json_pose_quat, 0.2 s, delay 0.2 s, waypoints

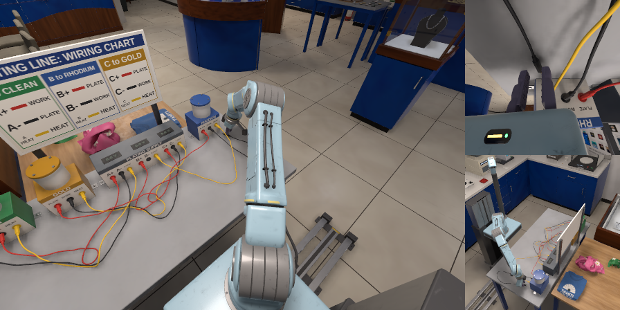R 624 -373 36, 25 9 -97, -33 95 1, 22. Base. Camera 1 132 713, 52 -45 -73, -65 -76 0
{"arm": {"position": [0.624, -0.373, 0.036], "rotation": [0.130, -0.164, 0.978, 0.025], "gripper": 0.022}, "base": [0.000, 0.000, 0.000]}

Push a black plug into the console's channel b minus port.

{"arm": {"position": [0.629, -0.371, 0.016], "rotation": [0.130, -0.162, 0.978, 0.024]}}
